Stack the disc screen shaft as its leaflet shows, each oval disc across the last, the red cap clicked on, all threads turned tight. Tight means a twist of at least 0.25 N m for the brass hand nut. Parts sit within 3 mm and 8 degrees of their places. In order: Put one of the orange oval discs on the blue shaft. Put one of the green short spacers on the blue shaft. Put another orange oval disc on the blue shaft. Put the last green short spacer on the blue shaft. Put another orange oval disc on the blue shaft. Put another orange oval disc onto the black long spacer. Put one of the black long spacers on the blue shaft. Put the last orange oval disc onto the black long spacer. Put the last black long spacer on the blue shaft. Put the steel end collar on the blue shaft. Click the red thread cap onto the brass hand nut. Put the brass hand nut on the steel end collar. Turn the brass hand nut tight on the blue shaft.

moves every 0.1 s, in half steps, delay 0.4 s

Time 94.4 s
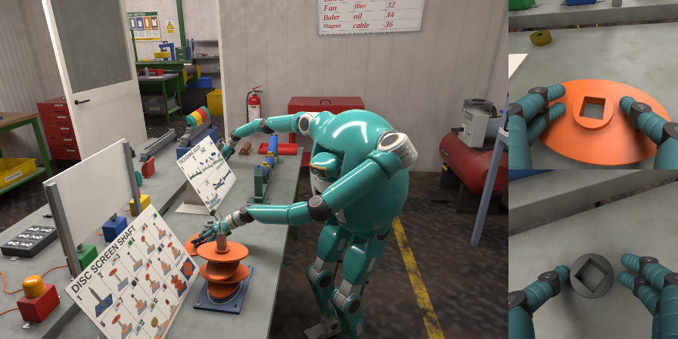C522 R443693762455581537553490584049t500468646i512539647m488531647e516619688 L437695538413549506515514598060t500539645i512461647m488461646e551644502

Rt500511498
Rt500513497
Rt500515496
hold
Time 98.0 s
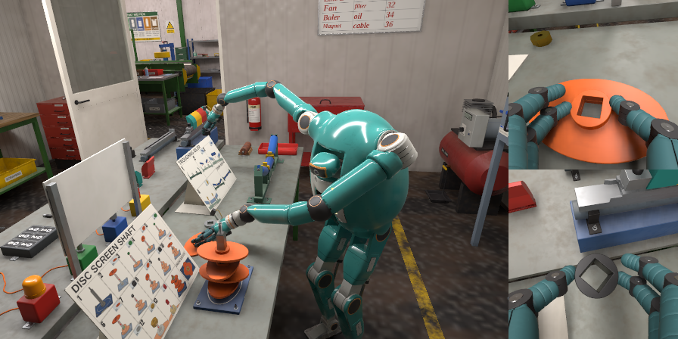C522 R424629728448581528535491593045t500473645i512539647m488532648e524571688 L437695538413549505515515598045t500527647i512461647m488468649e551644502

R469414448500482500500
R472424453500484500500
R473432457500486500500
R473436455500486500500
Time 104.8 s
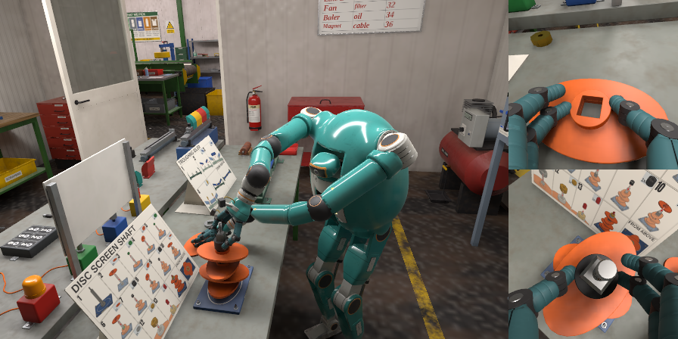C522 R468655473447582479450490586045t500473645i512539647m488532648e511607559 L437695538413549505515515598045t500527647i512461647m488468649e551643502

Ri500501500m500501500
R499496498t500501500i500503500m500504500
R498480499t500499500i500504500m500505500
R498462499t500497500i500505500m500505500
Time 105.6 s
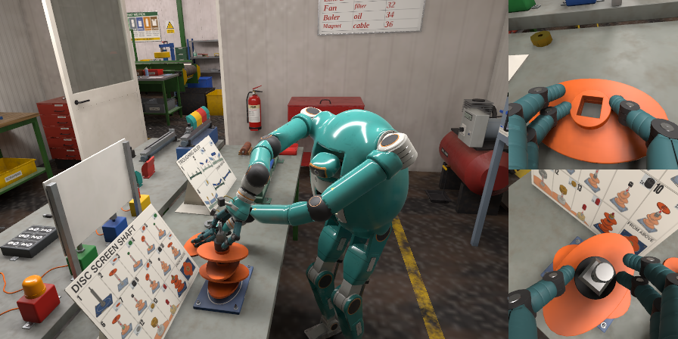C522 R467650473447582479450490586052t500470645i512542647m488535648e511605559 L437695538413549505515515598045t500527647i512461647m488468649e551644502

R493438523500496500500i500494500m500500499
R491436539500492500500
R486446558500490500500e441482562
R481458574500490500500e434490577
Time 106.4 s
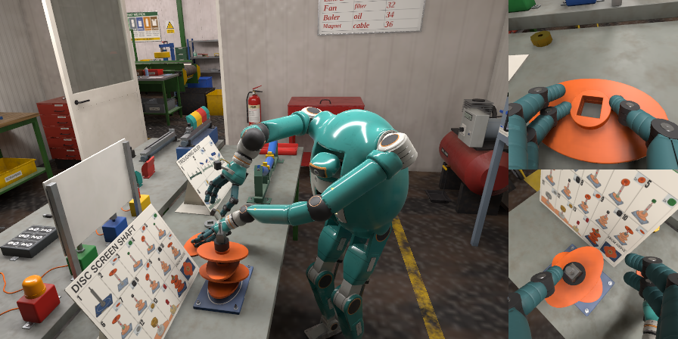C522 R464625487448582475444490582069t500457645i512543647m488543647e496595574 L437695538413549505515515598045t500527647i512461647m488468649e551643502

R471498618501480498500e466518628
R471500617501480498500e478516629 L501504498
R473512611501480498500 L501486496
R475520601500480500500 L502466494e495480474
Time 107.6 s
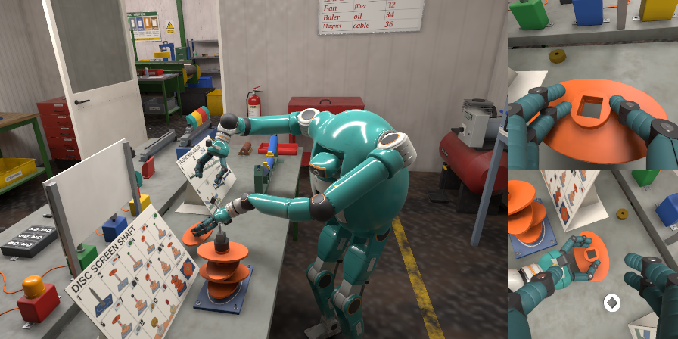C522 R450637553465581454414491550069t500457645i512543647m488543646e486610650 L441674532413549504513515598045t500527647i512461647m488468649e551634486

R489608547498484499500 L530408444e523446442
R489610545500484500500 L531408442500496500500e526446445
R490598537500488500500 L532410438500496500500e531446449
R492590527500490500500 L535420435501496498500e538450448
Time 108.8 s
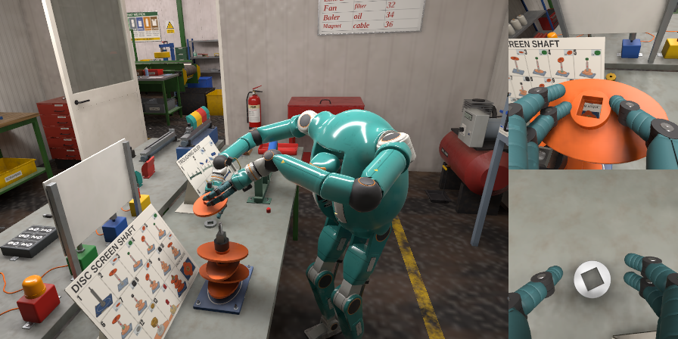C522 R445687574478581446404491527069t500457645i512543647m488543646e499628667 L462625492413549498506515599045t500527647i512461647m488468649e573605450

L522512458
L512522479
L504514493
L501504498
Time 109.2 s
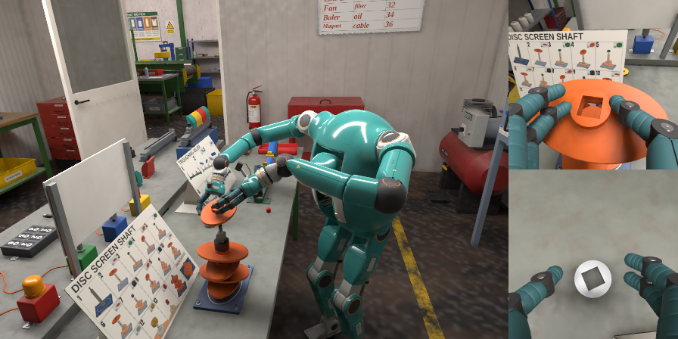C522 R445687574478581446404491527069t500457645i512543647m488543646e499628667 L471624477413549496504515599045t500527647i512461647m488468649e586603443

hold
hold
R498518499 L489504501500498500500
R498536501 L480508503
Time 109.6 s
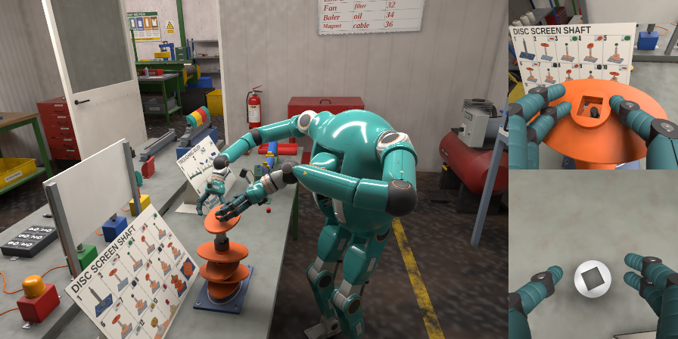C522 R445687575478581446404491527069t500457645i512543647m488543646e499628667 L472627474413549496504515599045t500527647i512461647m488468649e589605442

R499540502 L485520502498498499500
R499532502 L496530501498498501500
R500526500 L500538500
R501520498 L500538500499498502500
R500512500 L500532500
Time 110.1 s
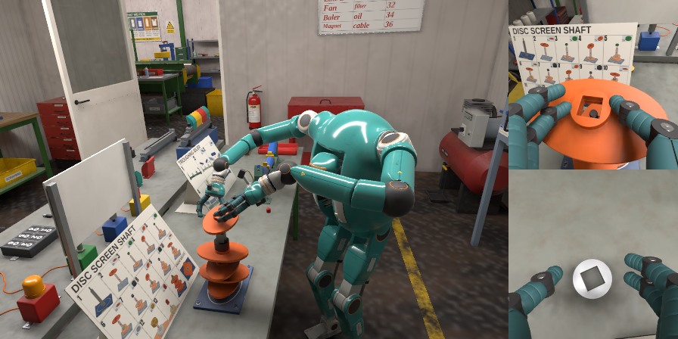C522 R444692575478581446404492527069t500457645i512543647m488543646e500631666 L470629475413549495503515599045t500527647i512461647m488468649e586606443

L501524502
L500522500
L500522500e500506500
L500524500
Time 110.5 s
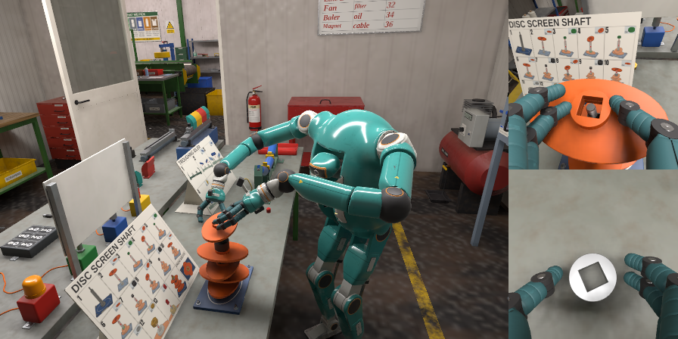C522 R444697575478581446404491527069t500457645i512543647m488543646e500633665 L470637474413549493502516599045t500527647i512461647m488468649e587612444

L500524500
L500524500
L500520500
L500512500
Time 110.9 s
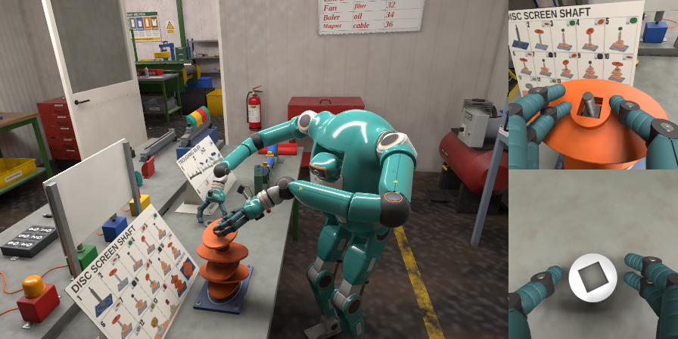C522 R444698575478581445404492527069t500457645i512543647m488543646e500633665 L470642475413549493502516599045t500527647i512461647m488468649e587615444

L500504500
hold
hold
R500504500
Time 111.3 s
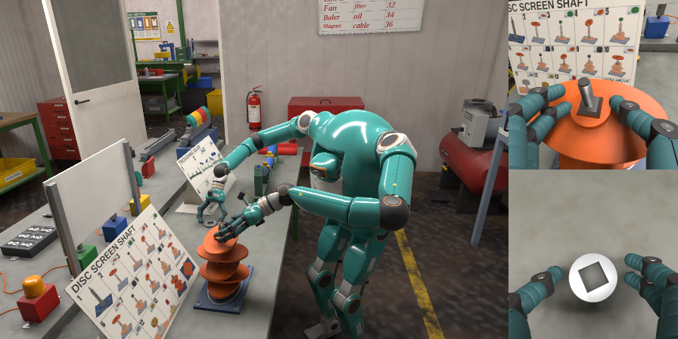C522 R444698575478581445404492527069t500457645i512543647m488543646e500633665 L470647475413549493502516599045t500527647i512461647m488468649e587618445

Rt500499501
R499506502
hold
R500506500
hold
Rt500500499m500491500
Rt500511500m500488501
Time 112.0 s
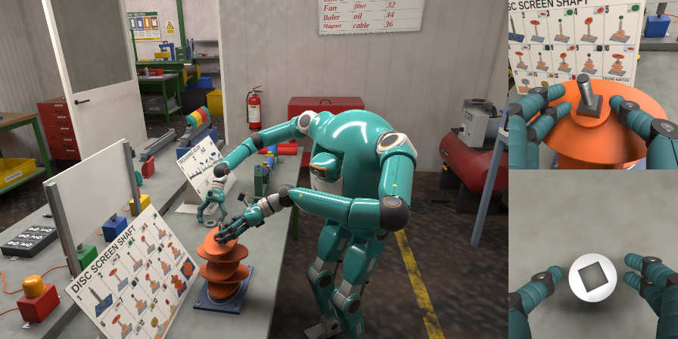C522 R444697575478581445404492527069t500456646i512543647m488543646e500633665 L470647475413548493502516599045t500527647i512461647m488468649e587618445

Rt500515499m500488500
Rm500488500
Rt500509499m500486499
Rt500506499m500485498
Rt500506499
Rm500486498
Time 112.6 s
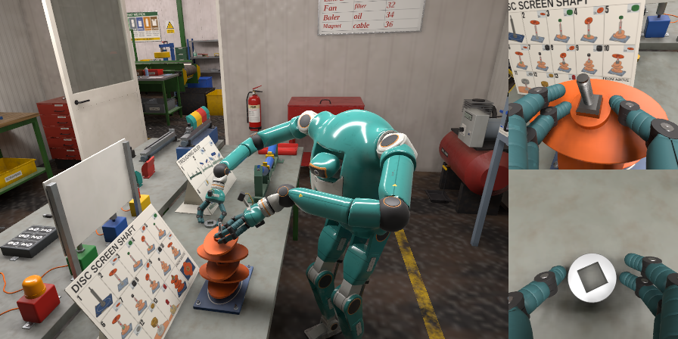C522 R444697575477581446404491527056t500466646i512543647m488537647e500633665 L470647475413548493502516599045t500527647i512461647m488468649e587618445

hold
Rm500487498
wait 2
L500500500t500496499m500507499
L502500501t500499500m500501500
Lt500502500i500498500m500498500
L504498499t500503500i500497500m500497500
L521492500t500504500i500495500m500496500
L535486502t500511499i500492500m500493499
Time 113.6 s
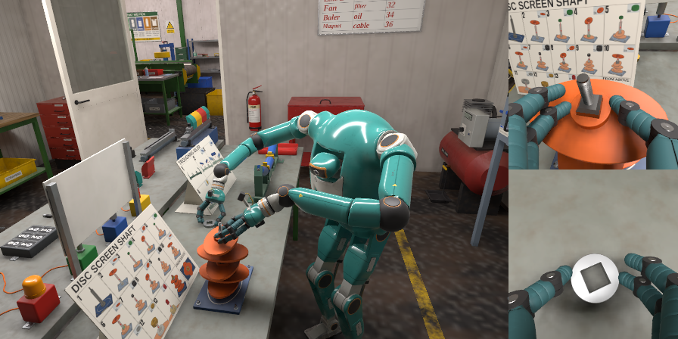C522 R444697575477581446404490527054t500468645i512543647m488535647e500633665 L470647475413548493502516599046t500527647i512461647m488467649e587618445

L545482502t500511499i500493500m500494498
L552484507499502498500i500497500m500497498e538476484
L552488521487510494500t500503499i500502500m500500498e529468487
L547492538474518490500i500505500m500501499e513468491
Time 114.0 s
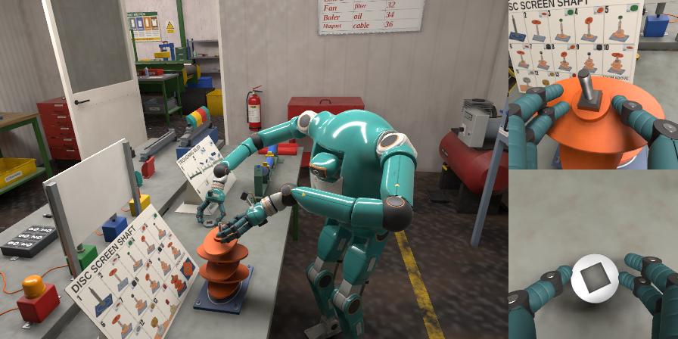C522 R444697575477581446404490527054t500468645i512543647m488535647e500633665 L474645475413548493502516599055t500532647i512457647m488463649e591617443

L537510560460530487500i500506500e488472499
L526522578451538482500i500506500m500501500
L520526589443548480500
L517526592440554479500
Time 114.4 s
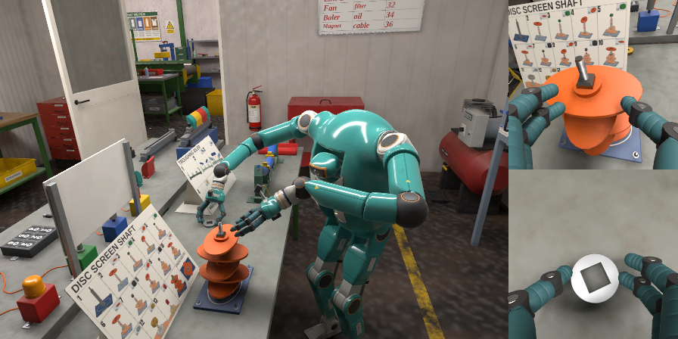C522 R444697575477581446404490527054t500468645i512543647m488535647e500633665 L486643480414551494509526596065t500540646i512455647m488461647e597611440

Rm500488498 L516526590439558481500e434462527
L517526588441562481500e433458531
L516524582445562482500e436458534
L517526580445566482500e435458538
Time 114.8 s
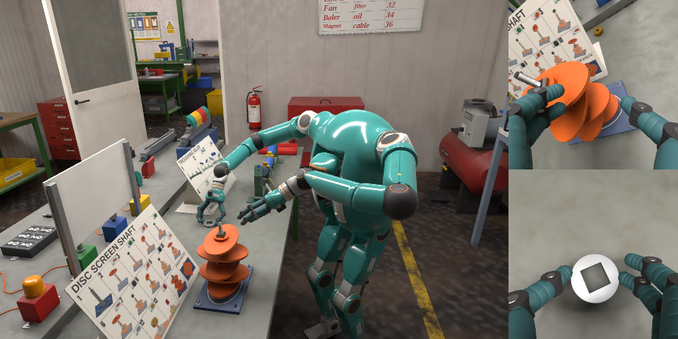C522 R444697575477581446404490527054t500468645i512543647m488535647e500633665 L491648498421562499544558569062t500540646i512460647m488461647e586606443

L514522577446568485500e438456543
L514522575450568486500e443458548
L514520575453570489500e446456551
L514522575455574489500
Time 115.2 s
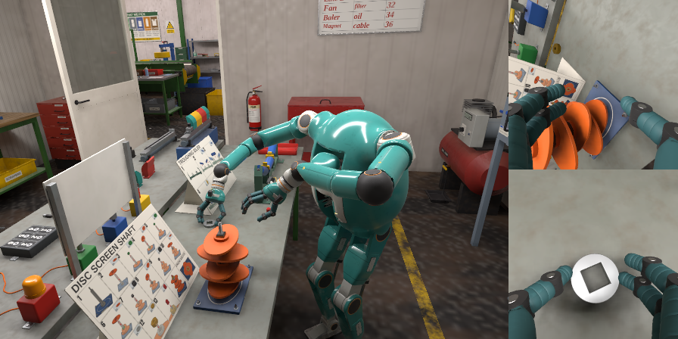C522 R444697575477581446404490527054t500468645i512543647m488535647e500633665 L495654517431572506573568510062t500540646i512461647m488461647e572597451

L515524573458576488500
L512522574459578490500
L512522574462578493500
L514522575466580495500e459466572
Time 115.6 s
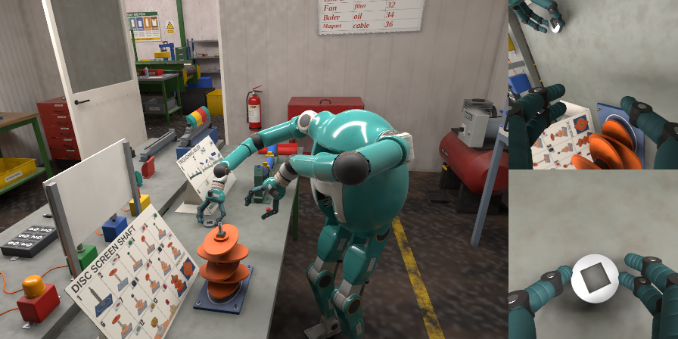C522 R444697575477581446404490527054t500468645i512543647m488535647e500633665 L498659534443581511566554448062t500540646i512461647m488461647e559588462

L516524575469580493500
L516524577473582494500
L515524579476584497500
L514524581477584500500
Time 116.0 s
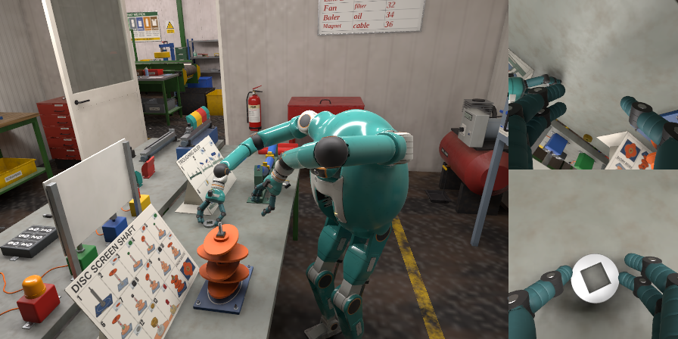C522 R444697575477581446404490527054t500468645i512543647m488535647e500633665 L501664550456588517524529407062t500540646i512461647m488461647e549580477

L515526585479586500500
L518528590484586499500
L519530595487586501500e479534575
L518532597491584502500e483544576
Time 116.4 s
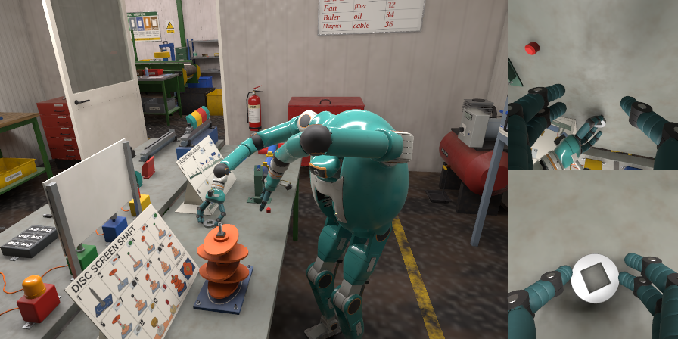C522 R444697575477581446404490527054t500468645i512543647m488535647e500633665 L505670568470593522464510407062t500540646i512461647m488461647e542578493

L516536583495570503500e486550565
L514544562497552503500e492552550
L507544535499528502500e495544532
L502538515501510502500e499530516
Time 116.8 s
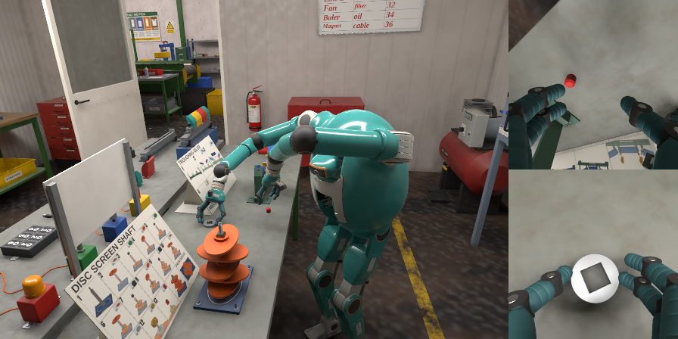C522 R444697575477581446404490527054t500468645i512543647m488535647e500633665 L509676586484595525419502441062t500540646i512461647m488461647e538583506

L501526502e498518506
L498508499500500500500e499504502
hold
hold
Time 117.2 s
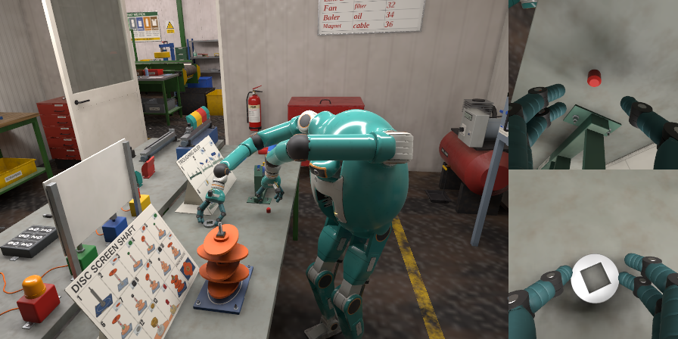C522 R444697575477581446404491527054t500468645i512543647m488535647e500633665 L511686598491596528405500470062t500540646i512461647m488461647e536595518

L498516499t500496500i500504500m500504500
L496532501t500488500i500512500m500512500
L497534503t500488500i500512500m500512500
L498530501t500499500i500501500m500501500
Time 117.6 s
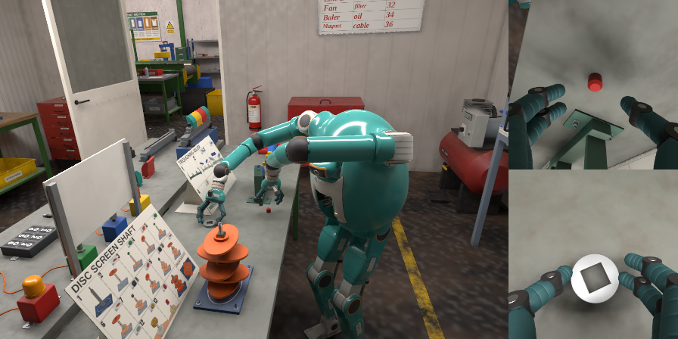C522 R444697575477581446404491527054t500468645i512543647m488535647e500633665 L511687598491596528405500470062t500540646i512461647m488461647e536596519

L498526499t500493499i500506499m500506499
L500520500t500496500m500504500
L500510500t500492499i500507499m500507499
Lt500487496i500511497m500511497
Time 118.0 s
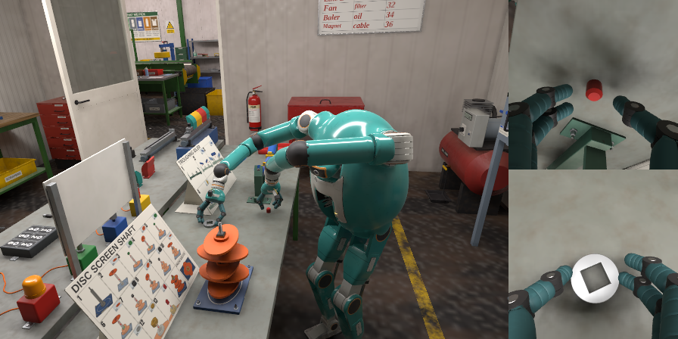C522 R444697575477581446404491527054t500468645i512543647m488535647e500633665 L511694598491596528405500470042t500530646i512471647m488471647e536601520

Lt500484495i500513497m500513496
L498502499t500503501i500499501m500498501
hold
Lt500512504m500491503
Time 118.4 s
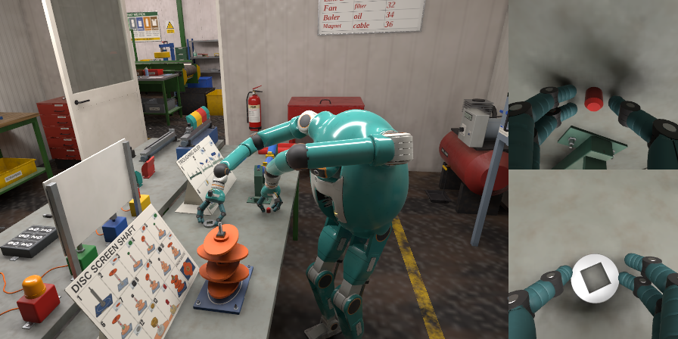C522 R444697575477581446404491527054t500468645i512543647m488535647e500633665 L511696598491596528405500470030t500523644i512476646m488477646e536603520

Lt500498502i500502502m500503501
Lt500496500i500503501m500505500
Lt500494500m500506500
Lt500493499i500504500m500506499
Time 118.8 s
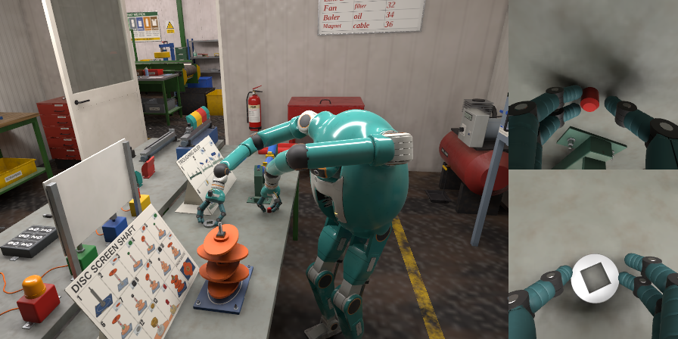C522 R444697575477581446404491527054t500468645i512543647m488535647e500633665 L510696598491596528405500470028t500523645i512479645m488477646e536603520

Li500505500m500506500
Lt500495500m500506500
Lt500495500i500504500m500505500
Lt500501500i500504500m500501500
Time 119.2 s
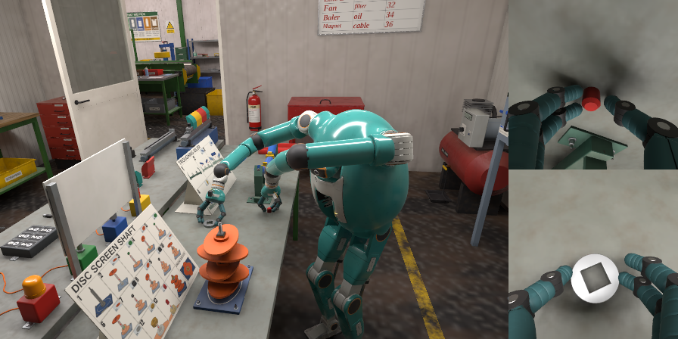C522 R444697575477581446404491527054t500468645i512543647m488535647e500633665 L511696598491596528405500470021t500519646i512481646m488481647e536603520

Lt500495498i500503499m500504498
Lt500487494i500509497m500510496
Lt500479490i500515494m500516493
Lt500478489i500516494m500517493
Li500516493
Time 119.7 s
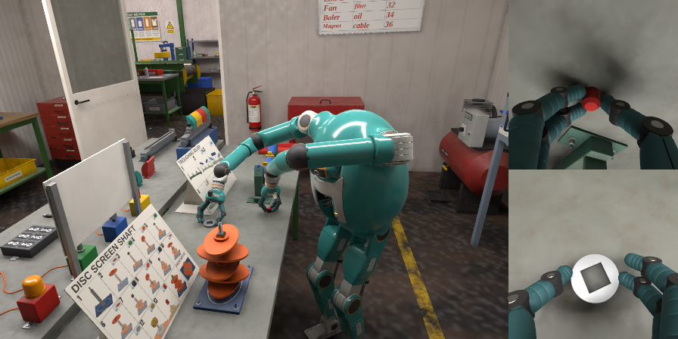C522 R444697575477581446404491527054t500468645i512543647m488535647e500633665 L511696598491596528405500470015t500516646i512484647m488485647e536603520

Li500517493
Lt500481490
Lt500483492i500515495m500515494
Lt500481490i500516493m500517493
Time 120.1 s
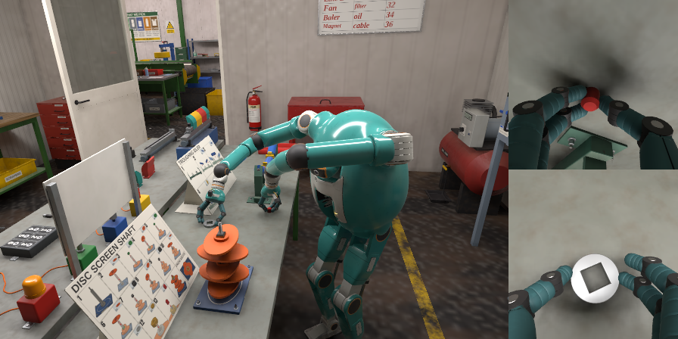C522 R444697575477581446404491527054t500468645i512543647m488535647e500633665 L511696598491596528405500470010t500513644i512485646m488487646e536603520

R502494501 L498490499
R502474499 L499470498
R502450492 L504448495t500486494i500512496m500512496e500456485
R504434485m500488498 L510434486t500487495i500511496m500511496e502444480
R509424467498502499500m500487498 L518424472e505438462
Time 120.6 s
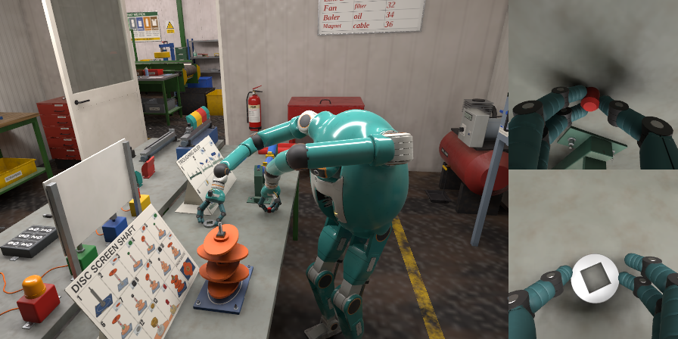C522 R444697575477581446404491527054t500468645i512543647m488535647e500633665 L511696598491596528405500470010t500513644i512485646m488487646e536603520

R513418446501504498500 L529416456m500512495e508432442
R518414430501506498500m500487498 L535410443t500485493i500512495m500513495e515424432
R519414424500508500500 L538408438t500483492i500514495m500514494e525426426
R519412424500508500500m500487498 L541406437t500481490i500516493m500516493e534430424
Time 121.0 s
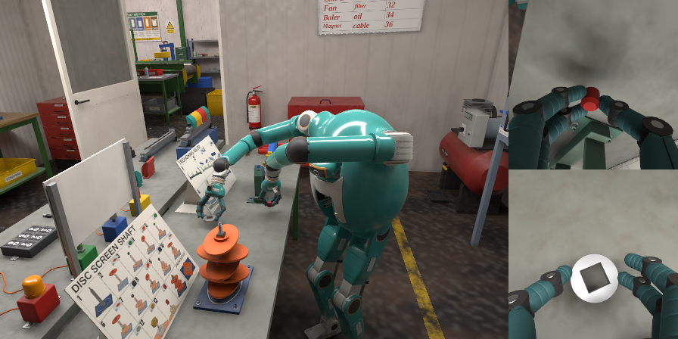C522 R445686572477581446404491527054t500467646i512543647m488535647e498628665 L512684596491596528405499470011t500514645i512485646m488487647e536591515

R520414422500508500500 L543408437t500480490e540434426
R520418422500508500500 L543410435e546440426
R518416422500510500500 L541410435e552444425
R519414420500510500500 L541408437e560448428
